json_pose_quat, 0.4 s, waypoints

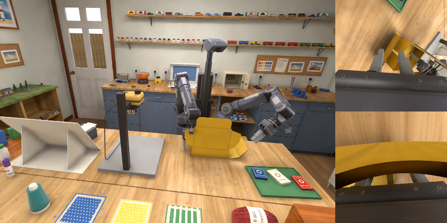R 555 -118 15, 18 3 -98, -1 -100 -3, 70. L 553 237 113, 20 -63 -75, 44 -62 64, 30. Base. Camera 1434 -185 627, -92 -9 -39, -11 99 3
{"right": {"position": [0.555, -0.118, 0.015], "rotation": [0.013, -0.996, 0.004, -0.089], "gripper": 0.070}, "left": {"position": [0.553, 0.237, 0.113], "rotation": [0.352, 0.901, 0.252, 0.013], "gripper": 0.030}, "base": [0.000, 0.000, 0.000]}

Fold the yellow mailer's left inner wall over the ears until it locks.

{"right": {"position": [0.555, -0.119, 0.006], "rotation": [0.002, -0.996, 0.005, -0.088]}, "left": {"position": [0.538, 0.253, 0.086], "rotation": [0.327, 0.931, 0.081, 0.143]}}
